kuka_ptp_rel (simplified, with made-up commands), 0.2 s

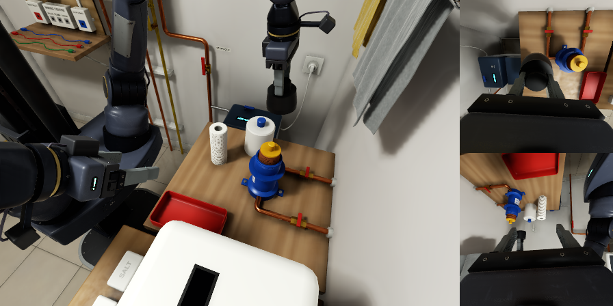R joints 5 -2 12 106 30 66 85, 382 -92 292, 14 74 -66, -99 6 -14, 83. L joints -33 29 -47 63 -1 84 171, 540 285 285, 15 6 -99, 2 -100 -6, 43. Torso joints 474. Camera 641 -250 615, -27 60 -75, 90 43 2

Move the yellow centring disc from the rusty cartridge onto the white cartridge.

R: PTP_REL {A1 -5.40, A2 8.09, A3 4.80, A4 -6.70, A5 -11.55, A6 -2.12, A7 -4.77}
R: GRIP(78.9)
L: PTP_REL {A1 0.91, A2 -4.15, A3 -2.50, A4 3.80, A5 -2.08, A6 -4.73, A7 -0.51}
L: GRIP(30.0)
